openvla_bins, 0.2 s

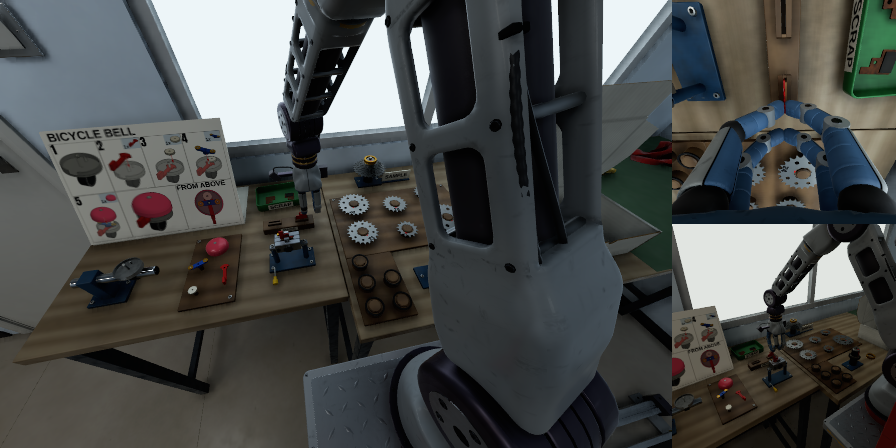R -74 -47 650, 0 68 74, -21 -72 66, 0, tips 19 -5 146, 18 7 146, -18 5 146, -18 -6 146. Base. Camera 504, 0 -68 -73

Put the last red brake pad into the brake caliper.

128 125 125 128 128 128 0 128 128 128 128 127 127 128 128 128 128 129 127 128 128 128
